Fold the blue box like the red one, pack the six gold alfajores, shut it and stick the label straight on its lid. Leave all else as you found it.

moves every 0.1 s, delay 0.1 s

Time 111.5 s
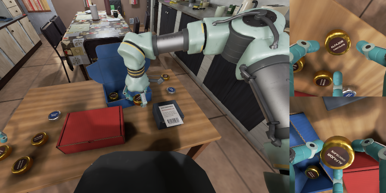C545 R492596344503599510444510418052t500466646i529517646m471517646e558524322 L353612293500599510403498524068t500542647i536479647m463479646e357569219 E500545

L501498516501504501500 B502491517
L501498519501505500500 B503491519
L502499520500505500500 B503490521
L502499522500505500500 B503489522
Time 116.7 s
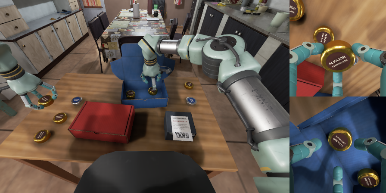C545 R510605386512598517423520439061t500462647i533520646m467519646e551537326 L387598342503599512413497550052t500534646i529483647m470483646e362538267 E500545

R558484483496469495500 L563498522
R565493482495466494500i501500500 L564498522501499499500
R567498482495464494500 L563498522501499499500
R566499482495464494500t500499500i501501500m499500500 L562499522502498499500
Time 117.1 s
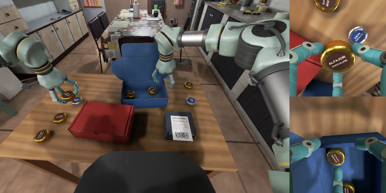C545 R529600381512598517451521415064t500460647i534520646m465520646e568528322 L409598351503599513412497548052t500534646i529483647m470483646e369536281 E500545

R566499482495464494500 L561499522
R566499484495464494500t500499500i502501500m499501500 L562498522502498500500
R564499494495461493500t500499500 L562498521
R560500508494458493500t500499500m499501500 L563498521502499500500
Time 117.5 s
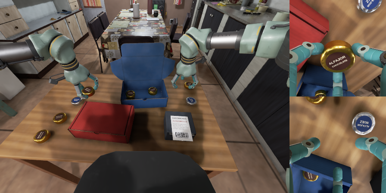C545 R552600376512598517493518402066t500459647i535521646m465520646e589525316 L430598359503599515411496546052t500534646i529483647m470483646e381534296 E500545

R546501530494458493500t500499500 L562499522502499499500e549497537
R532502547495460493500t500499500m499500500 L561499522
R517504553496465494500 L555499520501499499500
R511506549497471494500e457531527 L548499517501499499500
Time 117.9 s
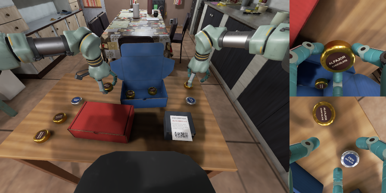C545 R567600387512598516542510410067t500458647i536521646m464521646e593527314 L451598368503599516411496545052t500534646i529483647m470483646e396533309 E500545

R507511542497476495500e453538525 L544498515502498499500i492503498
R506524531498481496500 L549497516
R504534521499486498500 L556498519502499500500
R502529510 L561499521501499500500
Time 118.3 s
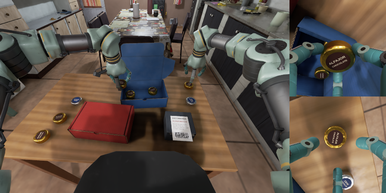C545 R570606401512598516566504425068t500458647i536521646m464521646e579539322 L468598374504598518410496543052t500534646i529483647m470483646e411533316 E500545

L560501521502499500500
L552508517
L540514512502499499500
L523512507
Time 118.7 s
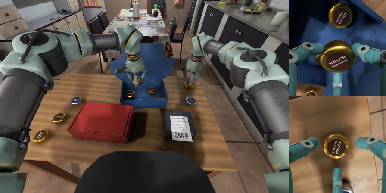C545 R570612404512598516569504428068t500458647i536521646m464521646e574545324 L488600382503598519410495542052t500534646i529483647m470483646e432535322 E500545

R499498497
R499498497500500499500 L501500500
hold
hold
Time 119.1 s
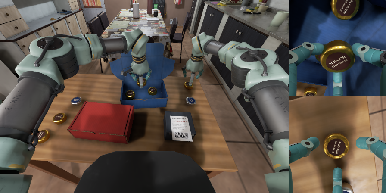C545 R570612404512598516569503428068t500458647i536521646m464521646e574545324 L492602383504598519409495542052t500534646i529483647m470483646e438538324 E500545

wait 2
R498499496 L498499499
hold
R498498496
hold
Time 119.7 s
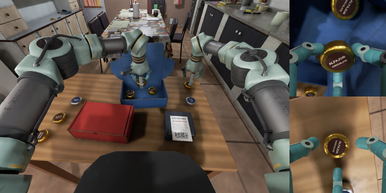C545 R570612403513598516569503428068t500458647i536521646m464521646e574545324 L492603384504598520409495542052t500534646i529483647m470483646e438538324 E500545

L499498498
hold
Li493505497
R500507497 L499508500
R501522497 L500524504
R501532497 L501539507
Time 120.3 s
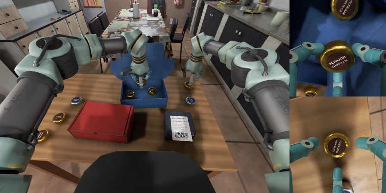C545 R569613403513598516569503428068t500458647i536521646m464521646e574545324 L492603384504598520409495542052t500534646i529483646m470483646e438538324 E500545

R501531498 L501544507
R500521498t500509500i493496500m507496500 L501539505
R499510497t500502500i498499500m502499500 L500531502
Rt500505499i493496499m507496499 L499521500t500498499i497502499m503502499
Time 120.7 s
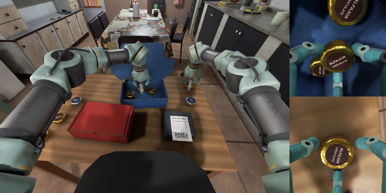C545 R570623403513598516569503428065t500460647i535520646m465520646e573552324 L492617386504598519409495542052t500534646i529483646m470483646e441548325 E500545

Rt500506498i492496498m508495498 Lt500499500i499500500m501500500
Lt500501500i501499500m499499500
Ri494497499 Lt500503500i502499500m497499500
Lt500503500i503499500m497498500
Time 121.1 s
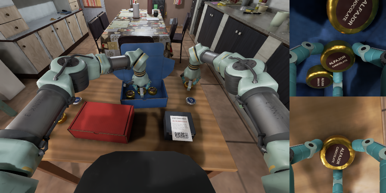C545 R570624404513598516569503428053t500465646i529517646m470517645e573553325 L493623387504598520409495542054t500535647i530483646m469482646e442552325 E500545

Li502499500m498499500
Rm505497499 Lt500502500i502499500
hold
hold
